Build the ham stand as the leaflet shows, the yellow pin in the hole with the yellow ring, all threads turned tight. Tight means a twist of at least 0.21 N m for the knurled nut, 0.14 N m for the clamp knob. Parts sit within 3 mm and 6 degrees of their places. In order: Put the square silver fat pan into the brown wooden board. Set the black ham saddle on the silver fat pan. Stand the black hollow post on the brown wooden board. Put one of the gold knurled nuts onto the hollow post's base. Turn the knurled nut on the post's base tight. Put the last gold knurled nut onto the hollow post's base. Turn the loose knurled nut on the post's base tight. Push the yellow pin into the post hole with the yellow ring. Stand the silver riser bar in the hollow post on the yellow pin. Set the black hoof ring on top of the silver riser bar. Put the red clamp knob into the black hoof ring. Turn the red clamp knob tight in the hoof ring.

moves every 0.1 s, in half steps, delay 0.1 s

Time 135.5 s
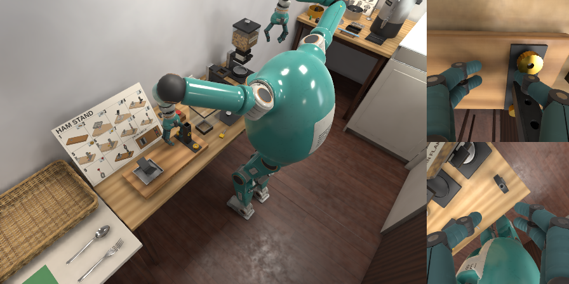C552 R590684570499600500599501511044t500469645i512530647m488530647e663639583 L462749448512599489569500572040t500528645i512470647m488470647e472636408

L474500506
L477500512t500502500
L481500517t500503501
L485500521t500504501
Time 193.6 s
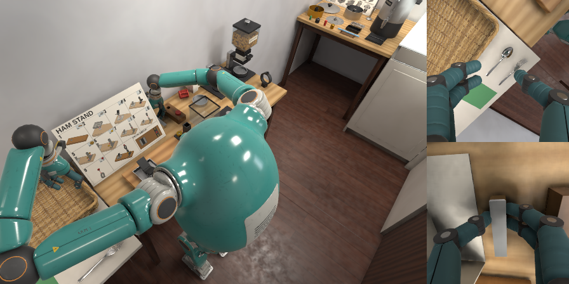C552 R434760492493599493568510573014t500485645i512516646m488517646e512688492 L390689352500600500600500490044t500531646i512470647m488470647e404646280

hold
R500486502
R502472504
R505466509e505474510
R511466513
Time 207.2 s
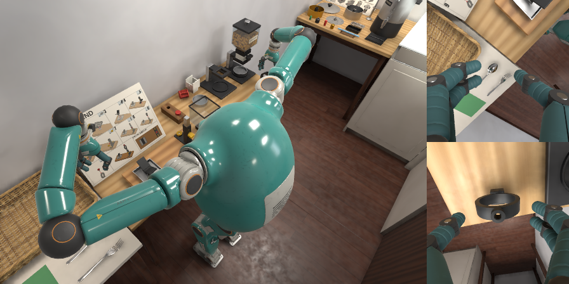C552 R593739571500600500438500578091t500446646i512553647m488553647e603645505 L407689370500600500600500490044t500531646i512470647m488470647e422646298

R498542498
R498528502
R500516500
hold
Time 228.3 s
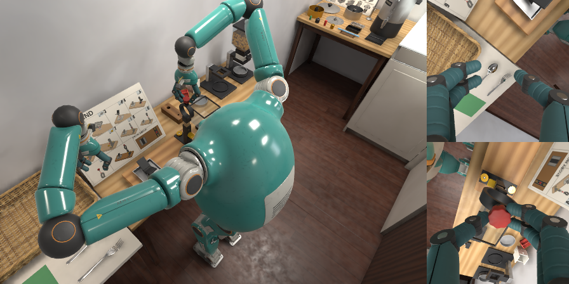C552 R480685451499600499407499538022t500481645i512519646m488520646e538607495 L407689370500600500600500490044t500531646i512470647m488470647e422646298

R498500498500608500500
R498500498498608500500e503468464
R498500498498608500500e504476474
R496500500498610500500e500486482
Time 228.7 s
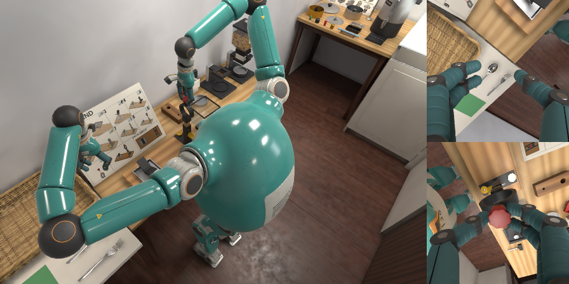C552 R479685450499600500464499593022t500481645i512519646m488520646e540601488 L407689370500600500600500490044t500531646i512470647m488470647e422646298

R496500500498608500500
R498500500500600500500
R498500500500564500500
R500500500500524500500
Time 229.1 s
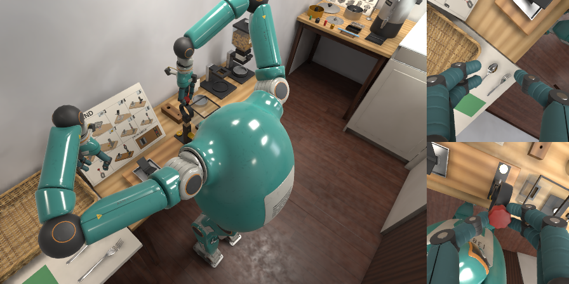C552 R479685450499600501541500591022t500481645i512519646m488520646e540597483 L407689370500600500600500490044t500531646i512470647m488470647e422647298

hold
hold
Rt500516494i500487495m500488496
Rt500505498i500495498m500496499
R500500500500498500500t500499500i500501500m500501500
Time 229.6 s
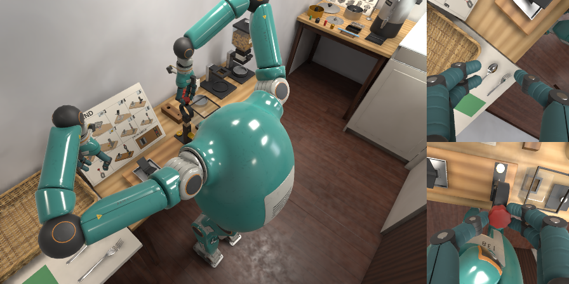C552 R479685450499600501550500587022t500481645i512519646m488521646e540596482 L407689370500600500600500490044t500531646i512470647m488470647e422647298

R500500500500490500500t500498500i500502500m500502500
R502500500500452500500t500497500i500503500m500503500e499512516
R502500500500410500500t500496500i500504500m500504500
R504500500502390500500t500493500i500506500m500505500e497530536
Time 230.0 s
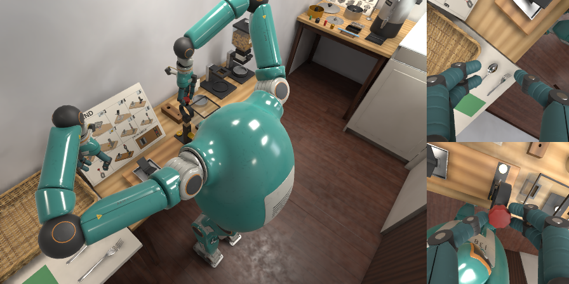C552 R479685450499600500517500599030t500477646i512523646m488524646e540599486 L407689370500600501600500490044t500531646i512470647m488470647e422646298

R504502502502384500500t500495500i500504500m500503500
R502500500502384500500e495532534
R502500500500384500500
R502500502500384500500e493532528
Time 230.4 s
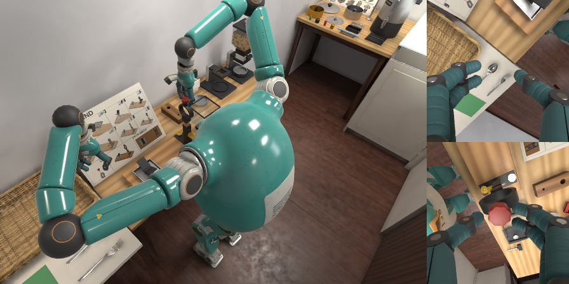C552 R480685450498600500444499583038t500472646i512527646m488527646e539604492 L407689370500600501600500490044t500531646i512470647m488470647e422647298

R502502504500384500500
R502500504502382500500
R502500502502384500500e492530521
R500500502500384500500
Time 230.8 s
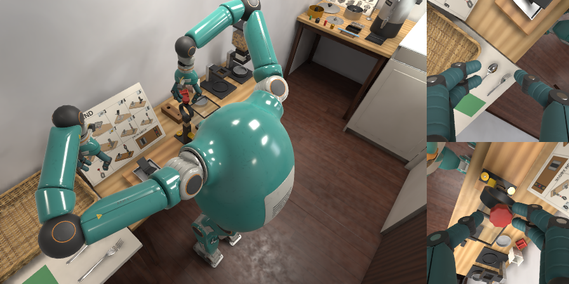C552 R480685451499600499401499510038t500472646i512527646m488527646e537612498 L407689370500600500600500490044t500531646i512470647m488470647e422646298

R498500502500384500500e488530517
R498500504502384502500
R498500502502382502500e491528515
R498502502502384500500
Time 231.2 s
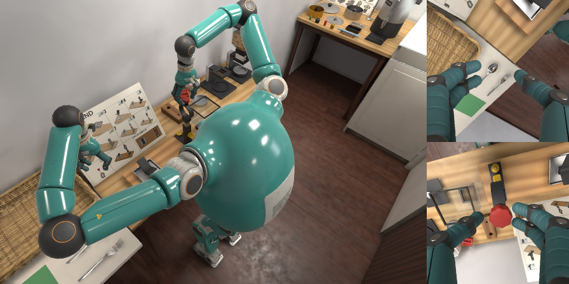C552 R480685452499600499428499430038t500472646i512527646m488527646e535618502 L407689370500600500600500490044t500531646i512470647m488470647e422646298

R498500502502384500500e485528511
R496500502502382500500
R496500500502384500500e485526509
R498500498500384500500
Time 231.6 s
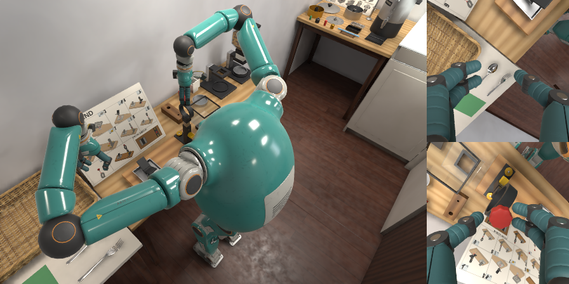C552 R479685452500600499507499400038t500472646i512527646m488527646e532625505 L407689370500600500600500490044t500531646i512470647m488470647e422647298

R498500498502384500500
R498502500502384500500e483530507
R498500498502384500500
R498500496502382500500e486526505
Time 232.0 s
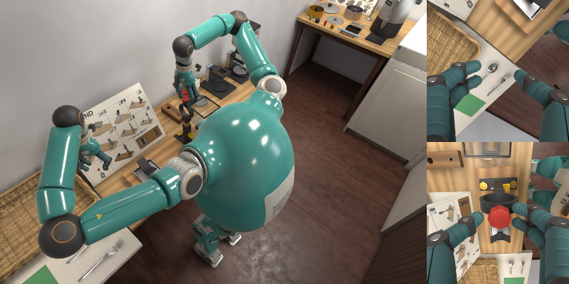C552 R479685452500600500581500441038t500472646i512527646m488527646e529631507 L407689370500600500600500490044t500531646i512470647m488470647e422647298

R500500498500384500500
R500500498500384500500e488526505
R500502498502390500500
R500500498502432500500
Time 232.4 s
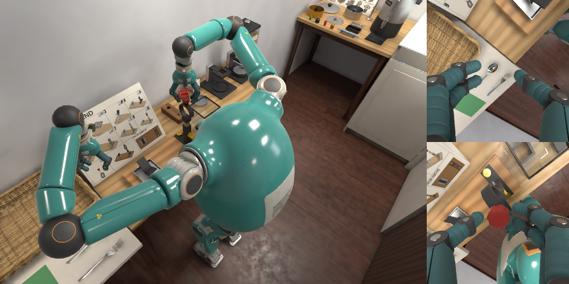C552 R478685451500600500597500524038t500472646i512527646m488527646e526637507 L407689370500600500600500490044t500531646i512470647m488470647e422647298

R500498498500474500500
R500500500500496500500
hold
Rt500504500i500497500m500496500
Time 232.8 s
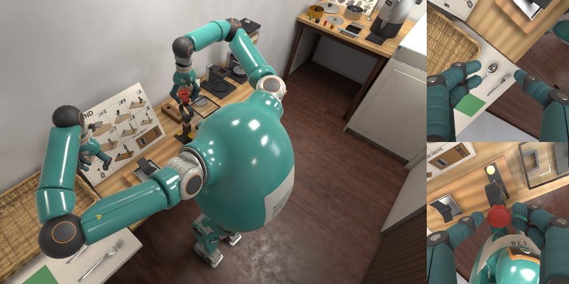C552 R478685451500600501590500543038t500472646i512527646m488527646e524640508 L407689370500600501600500490044t500531646i512470647m488470647e422647298

Rt500505500i500496500m500495500
R498500500t500505500i500496500
Rt500505500i500496500m500495500
Rt500505500i500496500m500495500
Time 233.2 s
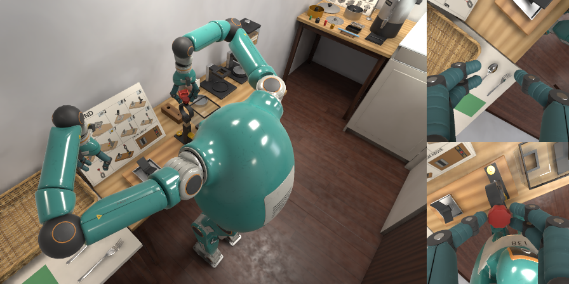C552 R478685451500600501590500543029t500477646i512523646m488522646e524640508 L407689370500600500600500490044t500531646i512470647m488470647e422647298

R500500500500502500500t500505500i500496500m500495500
Rt500500499i500496501m500501500
Rt500504499i500498500m500497499
R500502500500510500500t500513495i500493497m500490496
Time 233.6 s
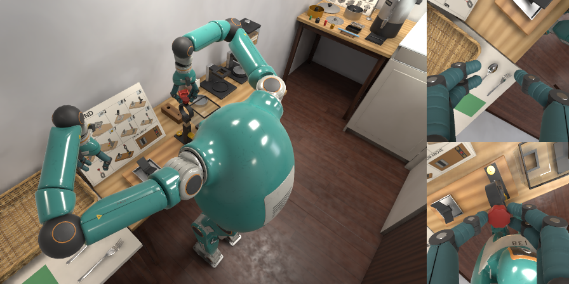C552 R478685451500600501591500542026t500478646i512520647m488521647e524640508 L407689370500600500600500490044t500531646i512470647m488470647e422647298

R500502502500548500500t500518494i500490496m500487496
R500500502498588500500t500516494i500490496e514474497
R500500502498608500500
R500500504498614500500m500487496
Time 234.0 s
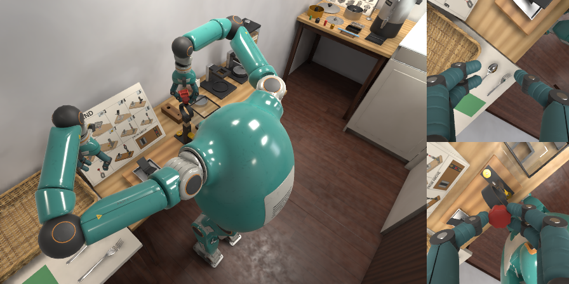C552 R478685451500600500600500499023t500481645i512520646m488520646e526637507 L407689370500600500600500490044t500531646i512470647m488470647e422647298

R500500504498616500500e516472495
R502500502498616500500
R504500502500616500500
R502500502500614500500e515470491
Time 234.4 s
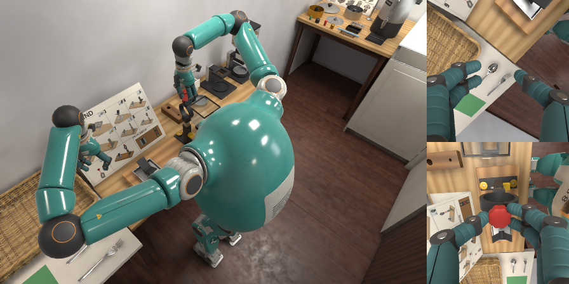C552 R478685452500600499564499423022t500481645i512520646m488520646e529631507 L407689370500600500600500490044t500531646i512470647m488470647e422647298

R502500500498614500500
R504500500498616500500e519468492
R504500500498616498500
R504500500498616498500
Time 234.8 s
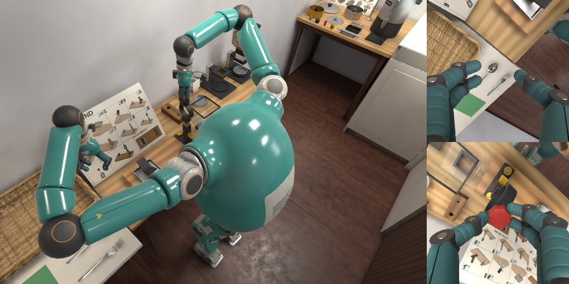C552 R479685452500600499473499404022t500481645i512520646m488520646e533623504 L407689370500600500600500490044t500531646i512470647m488470647e422646298

R502500498498616500500e513468485
R502500498500614500500
R502500498500614500500
R502500498498616500500e514468483
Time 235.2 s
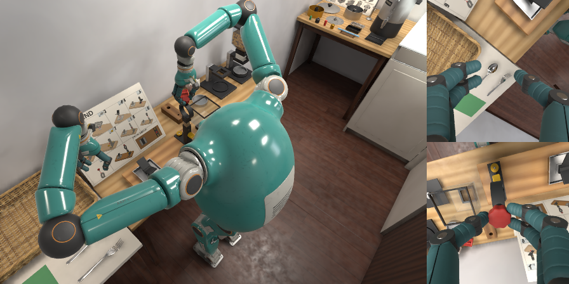C552 R479685452499600499414499448022t500481645i512520646m488520646e535618502 L407689370500600500600500490044t500531646i512470647m488470647e422646298

R500500498498616500500
R500500496498616500500e508466479
R500500496498616500500
R498500496498616498500e505466472
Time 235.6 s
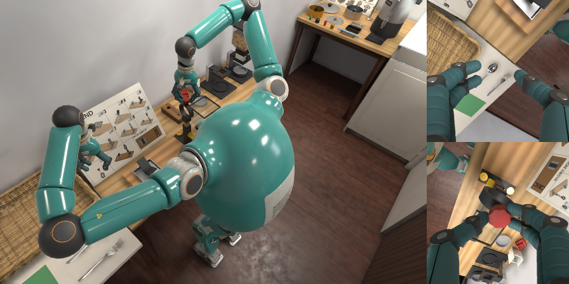C552 R480685451498600500405498532022t500481645i512520646m488520646e537612498 L407689370500600500600500490044t500531646i512470647m488470647e422646298

R498500498498616498500
R498500498498616500500e503468468
R498500500500616500500
R498500500500614500500e503466464
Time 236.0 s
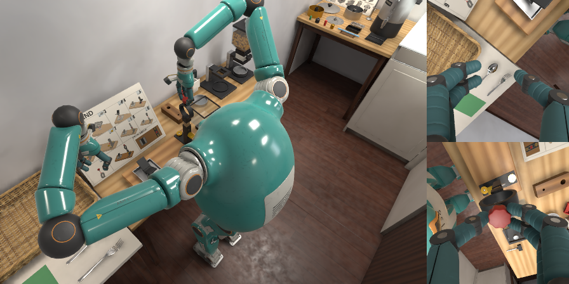C552 R479685450499600500463499593022t500481645i512520646m488520646e538605492 L407689370500600500600500490044t500531646i512470647m488470647e422646298

R496500500498614500500
R496500500498606500500e503470464
R498500500500568500500
R500500500500526500500
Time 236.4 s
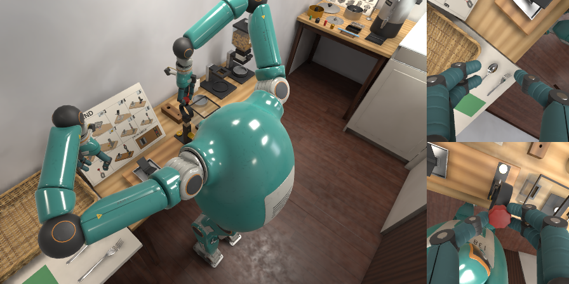C552 R478685450499600501540500592022t500481645i512520646m488520646e539598484 L407689370500600500600500490044t500531646i512470647m488470647e422646298

hold
hold
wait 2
Rt500507497i500495498m500493498
R500500500500498500500t500499500i500499500m500499500
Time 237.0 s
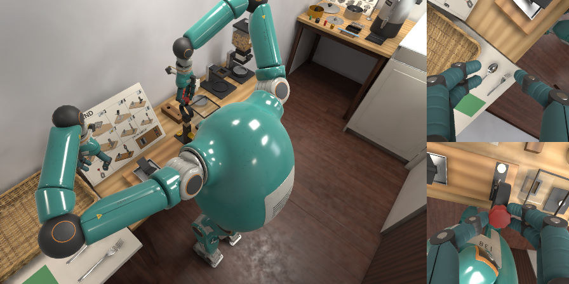C552 R479685450499600501545500589023t500481645i512520646m488520646e539597483 L407689370500600500600500490044t500531646i512470647m488470647e422646298

Rt500499500i500501500m500502500
R500500500500490500500t500498500i500503500m500503500
R502502500502452500500t500497500i500504500m500504500
R502502500502412500500t500493500i500507500m500506500
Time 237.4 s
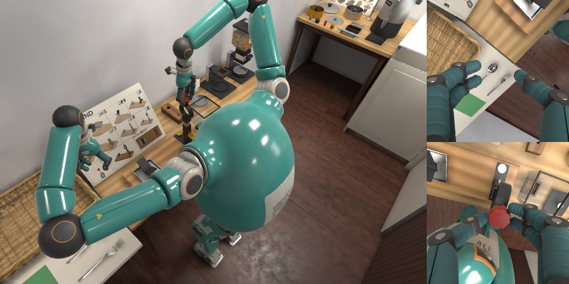C552 R479685450499600501537500593028t500478646i512522646m488523647e539597483 L407689370500600500600500490044t500531646i512470647m488470647e422646298

R502500500500390502500i500504500m500504500e499530534
R502500500500386500500i500503500
R504498502502386500500
R502498502502384500500e497532532
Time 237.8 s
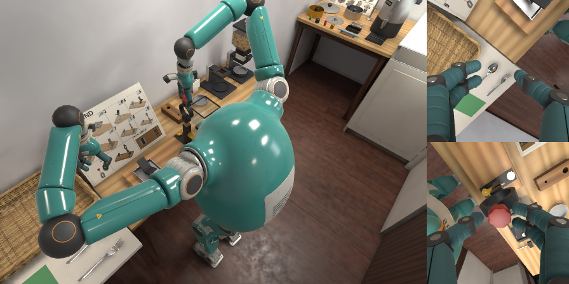C552 R479685450499600500459499591039t500472646i512527646m488527647e538603490 L407689370500600500600500490044t500531646i512470647m488470647e422647298

R502500502502384500500
R502502502500384500500e496530526
R502502502500384500500
R500500504502384500500
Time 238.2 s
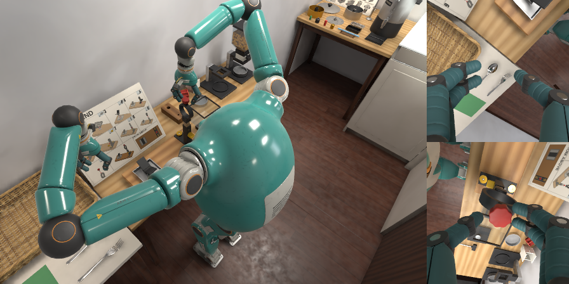C552 R480685451499600499404499527039t500471646i512527646m488527647e537610497 L407689370500600500600500490044t500531646i512470647m488470647e422646298

R500500504502384500500e494530522
R500500502502384500500
R498500502502386500500
R498500502500384500500e489530515
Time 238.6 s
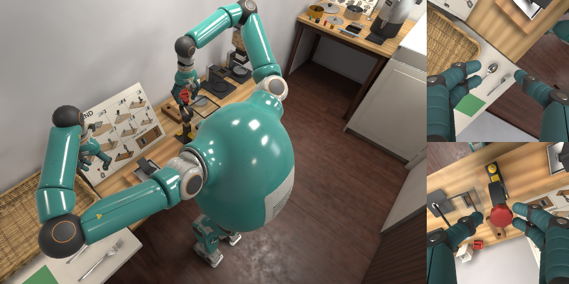C552 R480685452499600499417499444039t500471646i512527646m488527647e536618502 L407689370500600500600500490044t500531646i512470647m488470647e422646298

R498500502500384500500
R498500502502384500500e487524509
R496500500502384500500
R496500500502384500500
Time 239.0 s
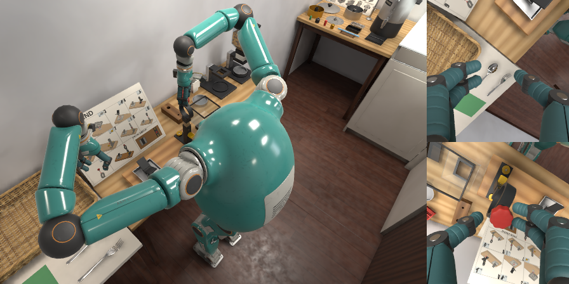C552 R479685452500600499489499401039t500471646i512527646m488527647e533624504 L407689370500600501600500490044t500531646i512470647m488470647e422647298

R498502500502386500500e485530509
R498500500502386502500
R498500498500384500500e486524505
R498502496500384500500
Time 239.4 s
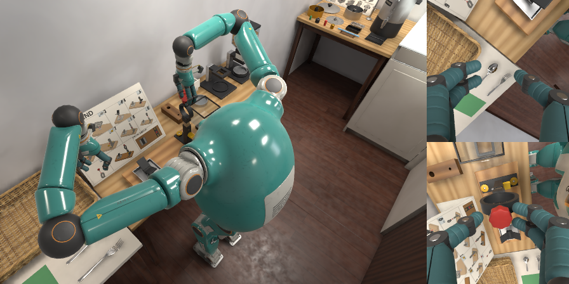C552 R478685452500600500569500427039t500471646i512527646m488527647e530630506 L407689370500600500600500490044t500531646i512470647m488470647e422646298

R498500496502384500500
R498498498502386500500e486524503
R500500498502386500500
R500500498502392502500
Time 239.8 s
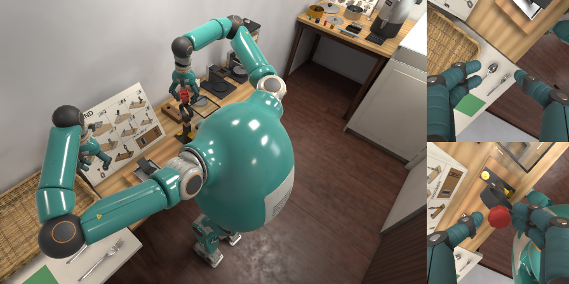C552 R478685451500600500600500505039t500471646i512527646m488527647e526637507 L407689370500600501600500490044t500531646i512470647m488470647e422647298

R500502498500432500500
R500500500500476500500
hold
hold
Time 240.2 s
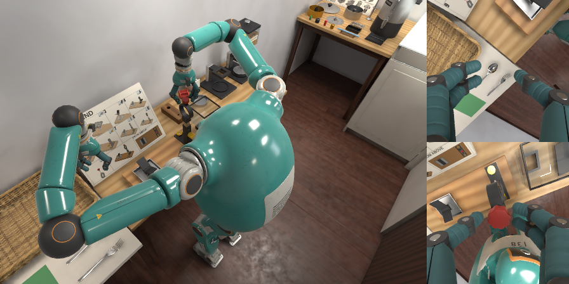C552 R478685451500600501589500545039t500471646i512527646m488527647e524641508 L407689370500600500600500490044t500531646i512470647m488470647e422647298

R500500498t500504500i500497500m500496500
R498500498t500505500i500496500m500495500
Rt500505500i500496500m500495500
Rt500505500i500496500m500495500
Rt500505500i500496500m500495500
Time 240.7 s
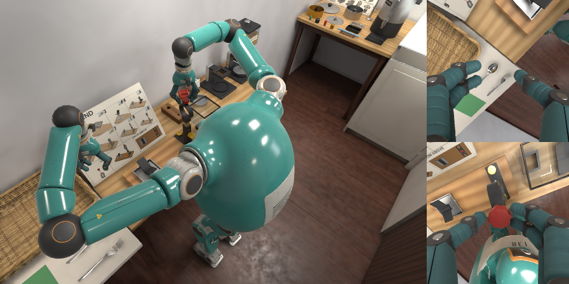C552 R478685451500600501590500544031t500476646i512524646m488523647e524641508 L407689370500600500600500490044t500531646i512470647m488470647e422647298

R500500500500502500500t500505500i500496500m500495500
Rt500500499i500496501m500500499
R500500500500510500500t500502499i500501500m500498499
R500500500500548500500t500510497i500495499m500492498e508482499
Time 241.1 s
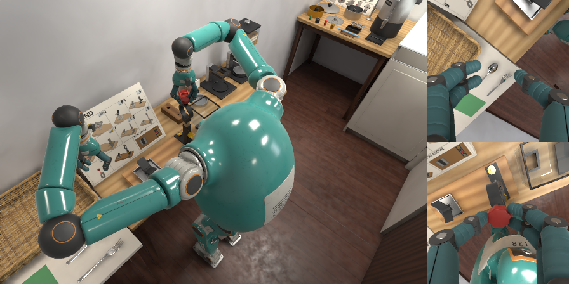C552 R478685451500600501590500543026t500478646i512520647m488521647e524640507 L407689370500600500600500490044t500531646i512470647m488470647e422647298

R500500502500588500500t500518494i500490496m500487496
R500500504498608500500t500516494i500489496m500487496
R500500504498614500500i500489496m500487496e516470495
R502500504498616500500
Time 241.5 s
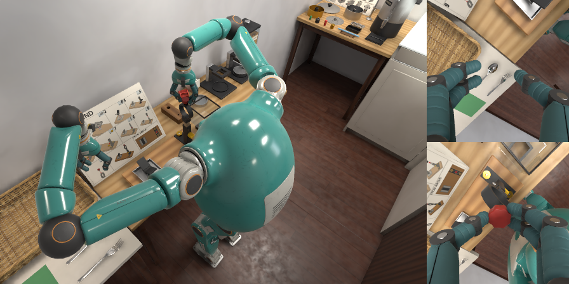C552 R478685451500600501600500490023t500481645i512520646m488520647e526637507 L407689370500600500600500490044t500531646i512470647m488470647e422647298

R502500502500616500500
R502500502498616500500e515470493
R502500502498616500500
R504500500498616500500
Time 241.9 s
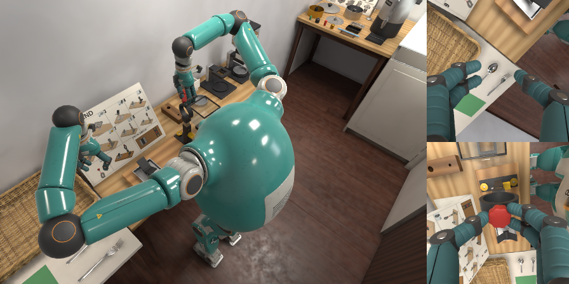C552 R478685451500600500557500418022t500481645i512520646m488520647e529630506 L407689370500600500600500490044t500531646i512470647m488470647e422646298

R504500500500616500500e515468489
R504500500500616498500
R502500500498616500500
R502500498498616500500e513470487
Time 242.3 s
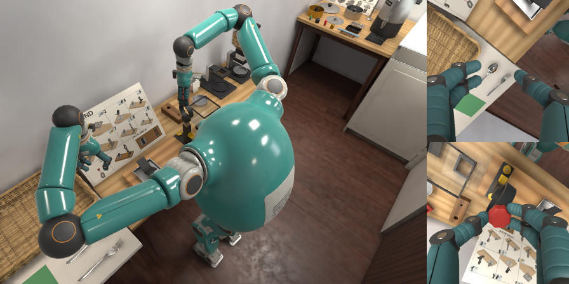C552 R479685452500600500474500404022t500481645i512520646m488520647e532623504 L407689370500600501600500490044t500531646i512470647m488470647e422646298

R502500498498616500500
R502500498500616500500e510466481
R502500498498614500500
R500500496498616500500e510468481
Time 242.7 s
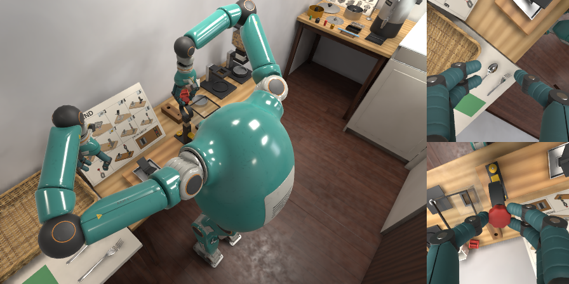C552 R479685451499600500409499458022t500481645i512520646m488520647e535617501 L407689370500600500600500490044t500531646i512470647m488470647e422647298

R500500496498616500500
R500500498500616498500e506466474
R500500498498616498500
R498500498498616500500e507466470
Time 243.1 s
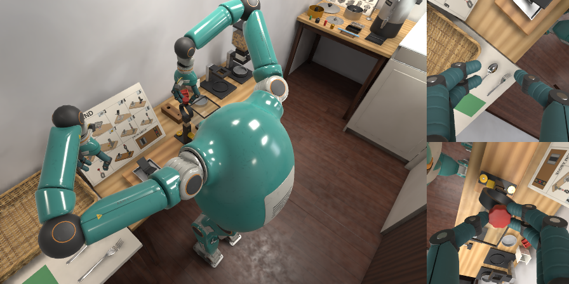C552 R479685451499600500414499551022t500481645i512520646m488520647e537608495 L407689370500600500600500490044t500531646i512470647m488470647e422646298

R498500498498616500500
R496500498500616500500
R496500498500614500500e503466464
R498500500500616500500
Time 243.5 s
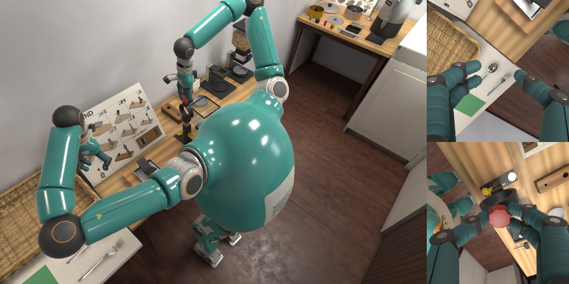C552 R479685450499600500473500596022t500481645i512520646m488520647e538603490 L407689370500600500600500490044t500531646i512470647m488470647e422647298

R498500502500608500500
R498500500500566500500e502480476
R498500500500524500500
hold
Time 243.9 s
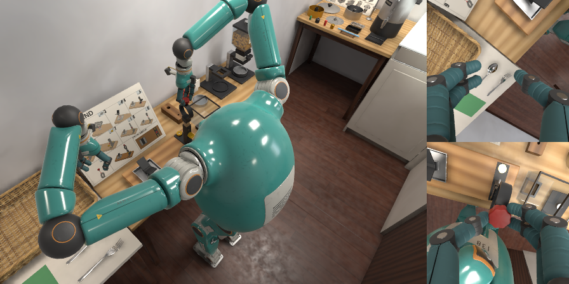C552 R478685450500600501543499590022t500481645i512520646m488520647e539597483 L407689370500600500600500490044t500531646i512470647m488470647e422646298

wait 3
R502500500
hold
R502502500
hold
hold
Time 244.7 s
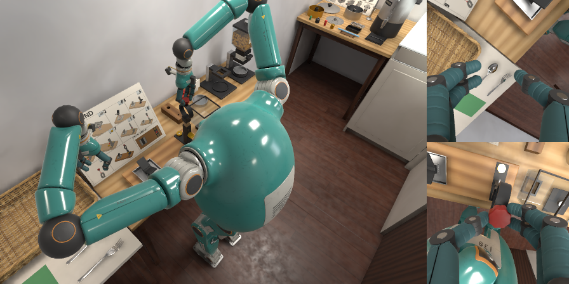C552 R478685450499600501544499590022t500481645i512520646m488520647e539597483 L407689370500600500600500490044t500531646i512470647m488470647e422646298

Rt500511496i500490497m500489497
Rt500504499i500497499m500496499
Rt500499500i500501500m500501500
R500500500500490500500t500498500i500502500m500502500
R502500500500452500500t500497500i500503500m500503500
R502502500500410500500t500496500i500504500m500504500e497526532
R502500500500390500500t500494500i500506500m500505500
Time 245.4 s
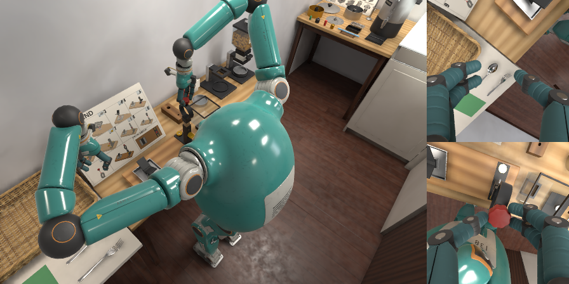C552 R479685450500600501530499595028t500478645i512522646m488522647e539598485 L407689370500600500600500490044t500531646i512470647m488470647e422646298

R502500500500386502500i500504500e495534534
R502500502500384502500
R504500502502384500500e495530528
R502500502502384500500
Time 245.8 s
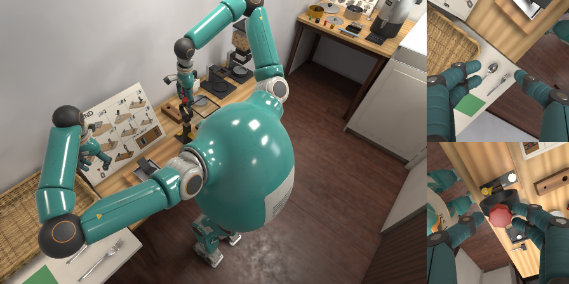C552 R479686450499600500449499586038t500472646i512527646m488527647e538606493 L407689370500600500600500490044t500531646i512470647m488470647e422647298

R502500502502384500500
R502500502500386500500e494532524
R500500502500386500500
R500500504502384500500e488530517
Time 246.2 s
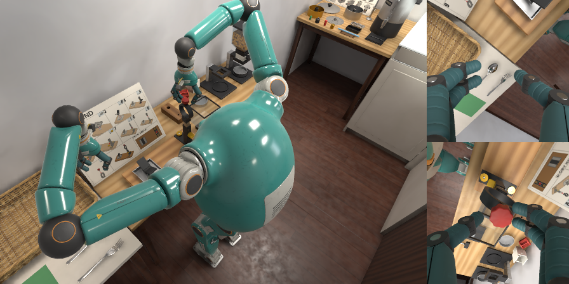C552 R480685451499600499401499516039t500472646i512527646m488527647e537613498 L407689370500600500600500490044t500531646i512470647m488470647e422646298

R500500504502384500500
R498500502502384500500e490530517
R498500502502384500500
R498500502500384500500e487528511
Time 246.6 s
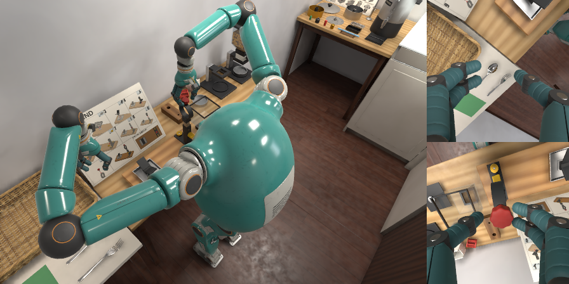C552 R479685451499600499424499435039t500472646i512527646m488527647e534620502 L407689370500600501600500490044t500531646i512470647m488470647e422647298

R496504502500386500500
R496500500502384500500e483528509
R498498500502384500500
R498500500502384500500e485526507
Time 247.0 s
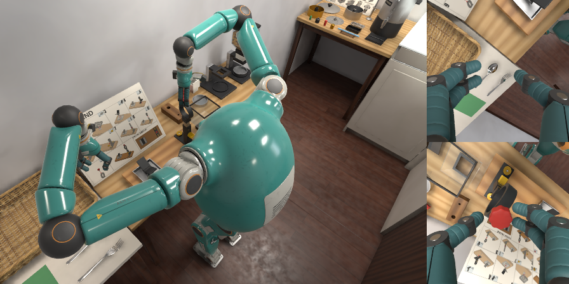C552 R479686452500600500500500400039t500472646i512527646m488527647e531626505 L407689370500600500600500490044t500531646i512470647m488470647e422647298

R498502498500386500500
R496500498500384500500e486526505
R496500498502384500500
R500500498502384500500
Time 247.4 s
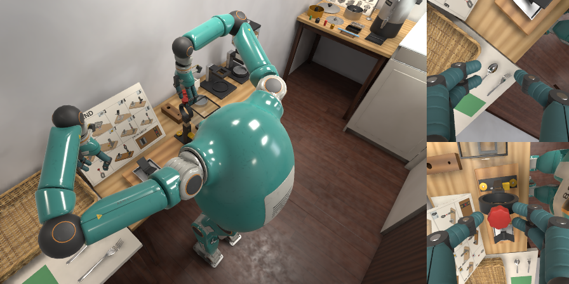C552 R478685451500600500583500444039t500472646i512527646m488527647e527633507 L407689370500600501600500490044t500531646i512470647m488470647e422646298

R500502498500384500500e486528505
R500500498500386502500
R500500496502392502500
R500498498502432500500
